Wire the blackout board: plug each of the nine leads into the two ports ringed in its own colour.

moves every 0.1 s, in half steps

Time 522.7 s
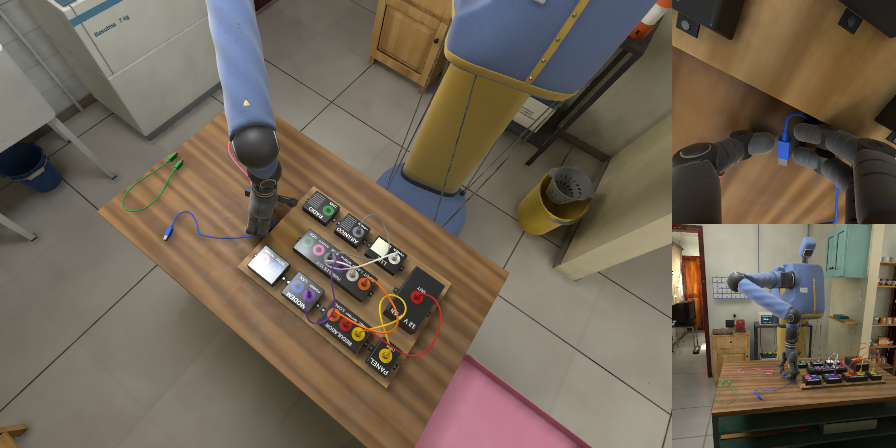C565 R464730359489599502477500403019t500478659i515520660m485520660e451596451

Rt500503500i500495500m500495500
Rt500503499i500495500m500495500
Rt500504500i500496501m500495500
R504500503t500499500i500496501m500500499
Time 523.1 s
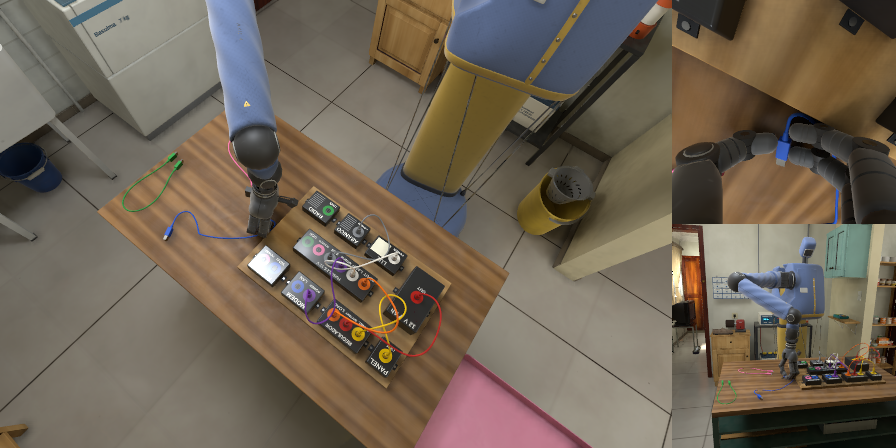C565 R464731360489599503477500403011t500481659i515515659m485516661e451596451

Ri500496501m500501500
Ri500496500
Rt500503498i500499500m500497499
Rt500510495i500496497m500492496
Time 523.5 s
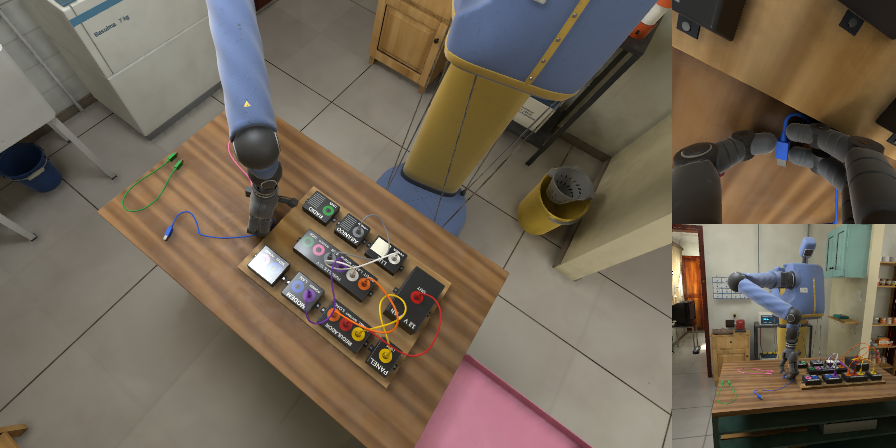C565 R465731359489599503477500403011t500480659i515511659m485516660e451596451

Rt500515492i500491495m500488494
R502500502t500516491i500489494m500487493
R502500502t500514493
hold
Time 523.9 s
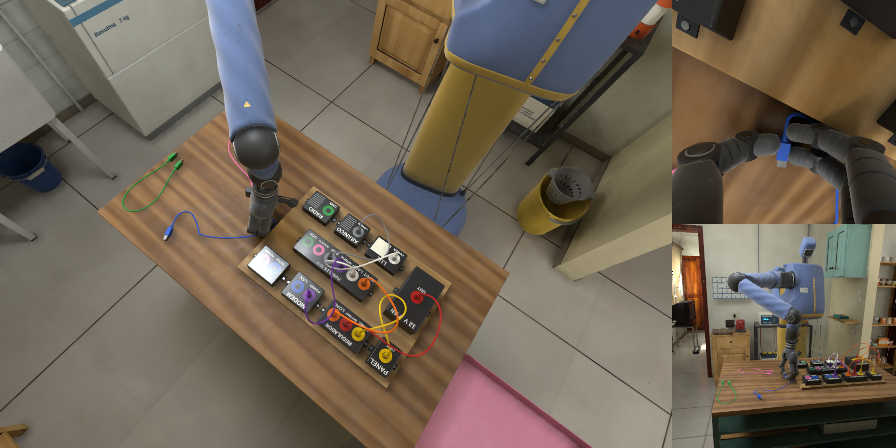C565 R465731360489599503477500403006t500484657i515512658m485515660e451596451

Ri500489495
hold
R502502502
hold
R502500500
R500500500
hold
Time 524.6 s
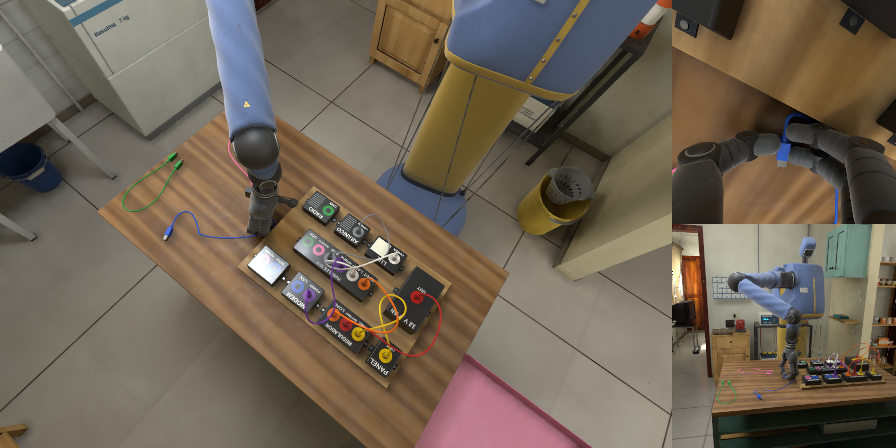C565 R464731359489599503478500403006t500484657i515511658m485515660e451596451

hold
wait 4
R502488500
R502468500
R502436500496502499500
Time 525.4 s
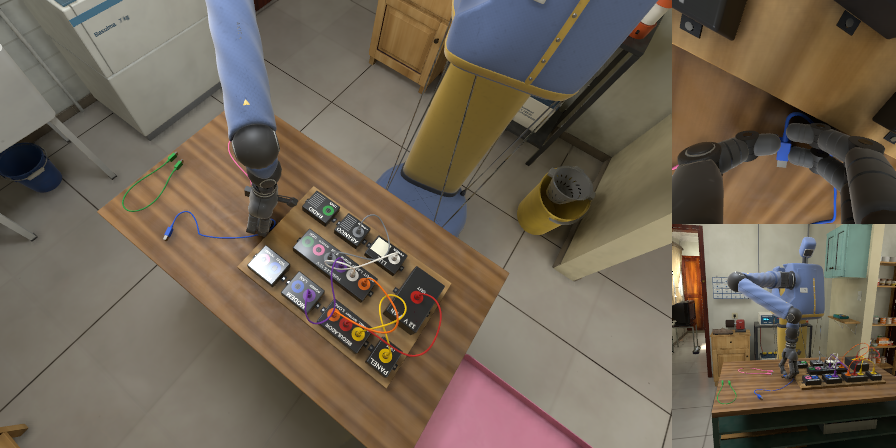C565 R464730359489599503478500403006t500485657i515512659m485515660e451595451

R504408499489504494500
R507392495475512481500e480470598
R508388489464522466500e479482631
R511406476459530451500e483500631
